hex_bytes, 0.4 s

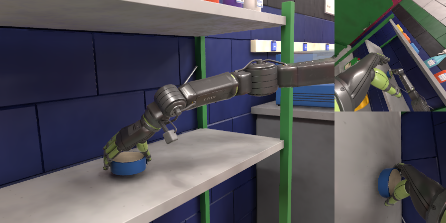R -111 267 793, -7 87 49, -98 3 -19, 96, tips 1 0 124, 21 120 115, 2 112 123, -19 104 120, -30 117 93. L 325 12 449, -46 -6 89, 89 -3 46, 96, tips 15 12 123, 21 -106 124, 4 -106 125, -13 -107 122, -28 -104 102. Camera 1151, -1 15 99, 100 5 0

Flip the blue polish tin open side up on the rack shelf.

87180E8C37FF8438001A8800800800800800800800800800800800800800800800800800800800800800000800800800800800800800800800800800800800800800
